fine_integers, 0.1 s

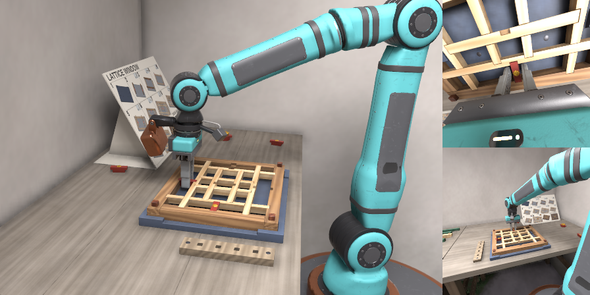R 536 103 837, 0 0 -100, 11 99 0, 23. Camera 398 1089 1264, 5 -95 -32, -100 -7 4
53609,10285,83669,-1658,-31365,43,2290

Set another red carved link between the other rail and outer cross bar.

53674,10260,84316,-1656,-31363,42,2290
